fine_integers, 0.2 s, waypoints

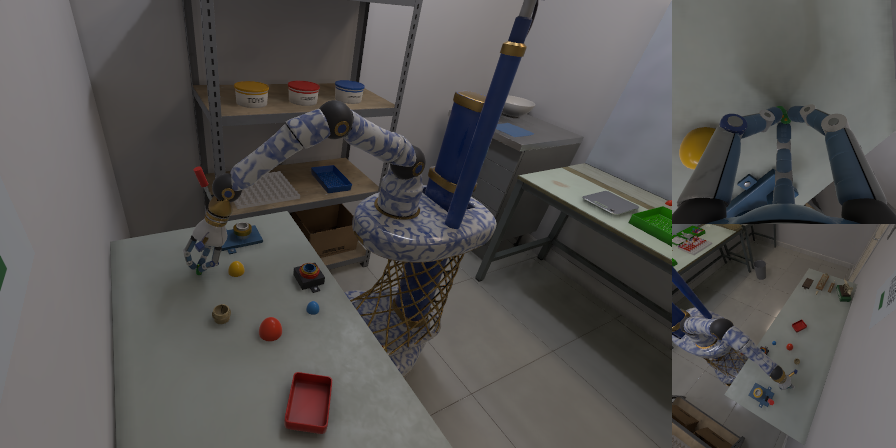R 722 -10 815, 36 -1 -93, 45 -87 18, 9, tips 0 -11 146, 12 7 146, -11 6 146. Base. Camera 808 829 1527, -43 -71 -56, -88 46 11
72239,-979,81545,28984,7500,5429,906,0,-1102,14608,1171,723,14641,-1117,626,14563,0,0,0

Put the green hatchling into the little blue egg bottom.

71842,-860,83614,28965,7630,5435,0,0,-726,14437,592,401,14345,-710,501,14363,-14,1,0
